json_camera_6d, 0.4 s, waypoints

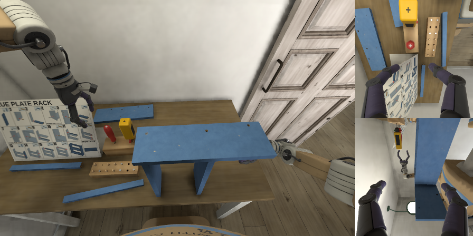R 220 98 543, -96 -13 -25, 7 75 -66, 123, tips 0 -70 146, 0 69 146. L -335 -7 537, 0 67 75, 8 74 -66, 64, tips 0 41 146, 0 -40 147. Base. Camera 674, 0 -66 -75
{"right": {"position": [0.220, 0.098, 0.543], "rotation": [-0.277, 0.653, 0.705, 0.070, 0.745, -0.663], "gripper": 0.123, "thumb": [0.000, -0.070, 0.146], "index": [0.000, 0.069, 0.146]}, "left": {"position": [-0.335, -0.007, 0.537], "rotation": [0.997, -0.064, 0.052, 0.083, 0.743, -0.664], "gripper": 0.064, "thumb": [0.000, 0.041, 0.146], "index": [0.000, -0.040, 0.147]}, "base": [0.000, 0.000, 0.000]}

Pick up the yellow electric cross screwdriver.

{"right": {"position": [0.218, 0.099, 0.541], "rotation": [-0.275, 0.651, 0.707, 0.070, 0.747, -0.661], "gripper": 0.123, "thumb": [0.000, -0.071, 0.146], "index": [0.000, 0.070, 0.146]}, "left": {"position": [-0.338, -0.005, 0.534], "rotation": [0.997, -0.066, 0.049, 0.081, 0.748, -0.658], "gripper": 0.064, "thumb": [0.000, 0.041, 0.146], "index": [0.000, -0.040, 0.147]}, "base": [0.018, -0.023, 0.000]}
